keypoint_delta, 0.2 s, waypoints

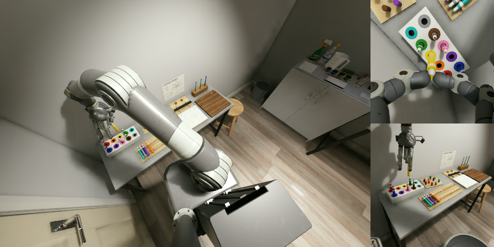R -487 688 430, 4 100 0, -6 0 -100, 3, tips 0 -15 158, 30 95 176, 0 12 160, -30 95 176. Base. Camera 1703, 0 85 53, 100 0 0

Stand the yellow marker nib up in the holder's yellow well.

R471541502505499497509499506t500505497i500500500m500491495r500500500 B500500500
